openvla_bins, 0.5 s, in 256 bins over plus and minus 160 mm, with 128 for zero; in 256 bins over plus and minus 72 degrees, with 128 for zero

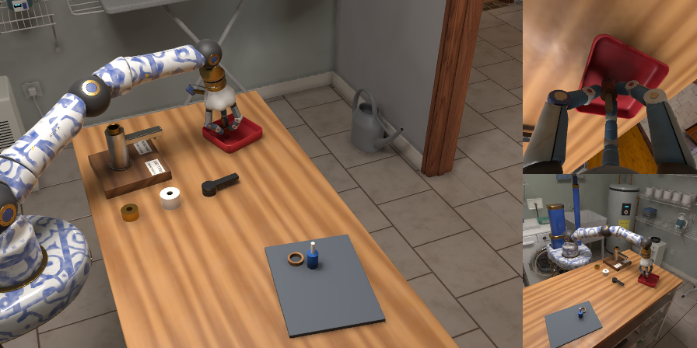R -97 -135 1770, 16 69 71, 81 -51 31, 19, tips 0 -22 145, 20 5 145, -8 7 144. Base. Camera 1847, -3 -80 -60

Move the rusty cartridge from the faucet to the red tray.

129 133 132 128 128 128 38 128 114 134 139 137 134 125 132 130 128 128 128
